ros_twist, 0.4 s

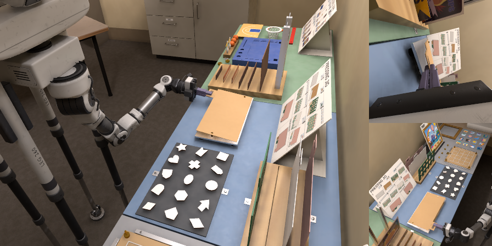R 540 500 49, 99 0 -12, 12 0 99, 1. Base. Camera 896 -564 786, -33 70 -63, 93 37 -8

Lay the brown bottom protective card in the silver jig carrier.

twist: {linear: {x: -0.001, y: 0.001, z: -0.003}, angular: {x: 0.00, y: 0.00, z: 0.00}}
gripper: {position: 0.021}
cmd_vel: {linear: {x: 0.000, y: 0.000}, angular: {z: 0.000}}
